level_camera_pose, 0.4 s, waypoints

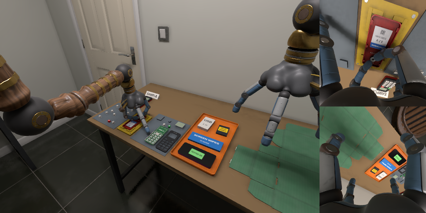R 334 313 397, 0 100 0, -78 0 63, 195, tips 0 -110 179, 109 0 179, 0 109 179, -109 0 179. L -143 542 750, 14 99 6, -90 15 -41, 13, tips 0 17 163, 144 0 159, 0 -16 163, -141 0 161. Base. Camera 1358, -3 53 85, 100 5 0
R583578349500600500422500563195t500500500i500500500m500500500r500500500 L464636437514599506410515459013t500500500i500500500m500500500r500500500 B500500500

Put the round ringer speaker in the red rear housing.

R584578349 L464636437502600501409502459012t500500499m500501499
